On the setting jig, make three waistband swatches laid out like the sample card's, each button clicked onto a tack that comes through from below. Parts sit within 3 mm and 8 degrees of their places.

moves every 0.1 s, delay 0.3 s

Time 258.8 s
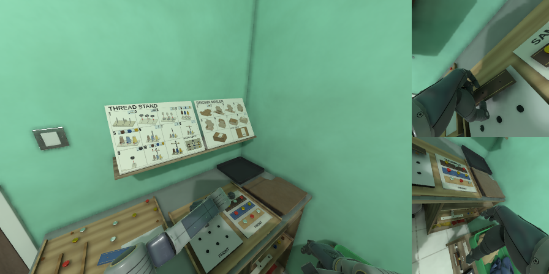C519 R582632312503600505521495598096t515488623i521606624m504606625r487607622l472604602e568644239 L494648370490599494556500417022t516479607i517430608m506456565r490458558l478459552e455604299

hold
hold
L499502498501500498500
L499504498503499495500
L498505498504499494500
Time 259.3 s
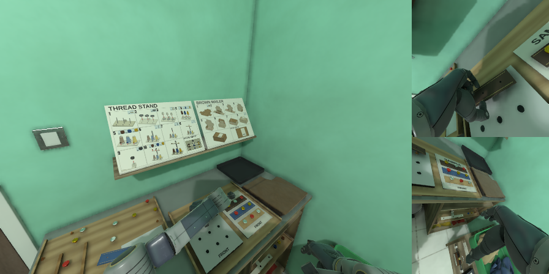C519 R582632312503600505521495598096t515488623i521606624m504606625r487607622l472604602e568644239 L494648370490599494556500417021t516479607i517430608m506456566r490459559l479460553e455604299

L498504498504500495500
L499505499502500497500
L500507499
L499507499
L499506499i501504499
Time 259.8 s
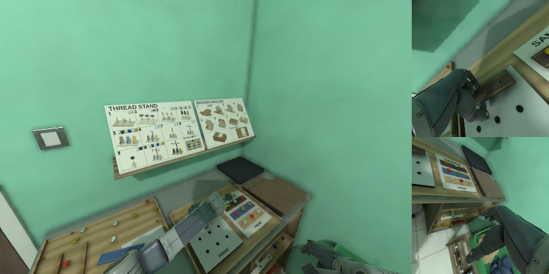C519 R582632312503600505521495598096t515488623i521606624m504606625r487607622l472604602e568644239 L494651370498600499556500417021t516479607i517430608m506456566r490459559l479460553e451608297

L499504499t500499500i500501500
L499503498t500501500i500499500
Lt500503500i500498500
Lt498504500i499496500
Lt499505500i499495500
